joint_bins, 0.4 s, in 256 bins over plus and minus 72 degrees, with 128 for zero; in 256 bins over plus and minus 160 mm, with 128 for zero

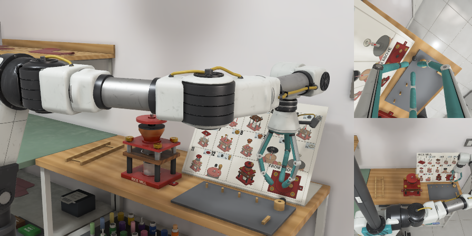R joints 97 85 -90 71 -91 92 -14, 459 -645 73, 1 0 -100, -100 1 -1, 28, tips 0 -21 199, 17 10 199, -18 10 199. Torso joints 319. Base. Camera -531 -906 471, 83 50 -22, 52 -85 2

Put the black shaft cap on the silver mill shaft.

134 127 120 125 129 127 128 41 128 128 128 128 128 128 128 128 128 128 128 128 128
